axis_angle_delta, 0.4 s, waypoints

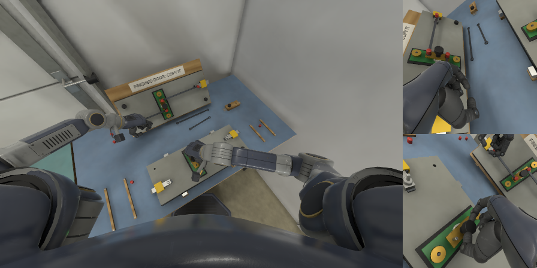R 319 35 76, 0 0 -100, 61 79 0, 11, tips 17 29 107, 20 64 108, 7 45 63, -10 43 56, -22 42 51. L 441 281 109, 0 0 -100, -71 71 0, 8, tips 17 -31 106, 18 -64 108, 6 -43 74, -10 -40 66, -22 -39 59. Base. Head 0 60. Camera 101 2 692, 50 0 -87, 0 -100 0

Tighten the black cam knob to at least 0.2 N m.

right position: -0.4 -0.1 0.0; rotation: -0.01 -0.01 -1.00 32.9; gripper: 0.0; thumb: 0.4 1.4 -0.7; index: 0.1 -1.7 -0.8; middle: 0.0 0.0 0.0; ring: 0.0 -0.1 0.0; little: 0.0 0.0 0.0
left position: -0.1 0.0 0.0; gripper: 0.7; thumb: 0.0 0.0 -0.1; index: 0.0 0.0 0.0; middle: 0.0 0.0 0.0; ring: 0.0 0.0 -0.1; little: 0.0 0.0 0.0
base: 0.0 0.0 0.0
head: 0.1 -0.1
